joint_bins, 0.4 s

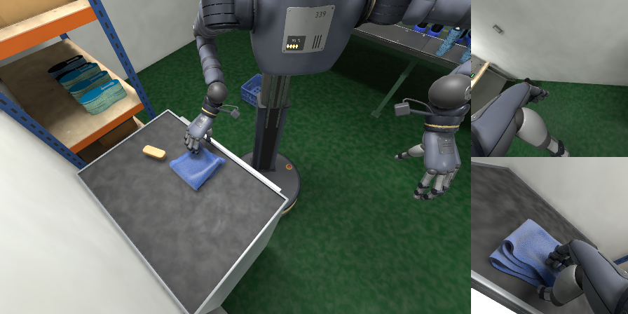R joints -59 14 3 140 -33 -57 68, 218 -342 35, 12 -11 -99, 73 -66 16, 41, tips 15 18 124, 21 74 126, 4 75 125, -12 75 122, -28 77 110. L joints 94 68 -108 130 45 -64 75, 470 249 202, 0 0 -100, -100 0 0, 96, tips 15 12 123, 21 -106 124, 4 -106 125, -13 -107 122, -28 -104 102. Torso joints 921. Camera 714 -218 727, -54 1 -84, 5 100 -3

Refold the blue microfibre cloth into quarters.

118 120 116 127 97 138 144 107 128 128 128 128 128 128 128 127 128 128 128 128 128 128 128 127 128 128 128 127 128 128 255 128 128 128 128 128 128 128 128 128 128 128 128 128 128 128 129
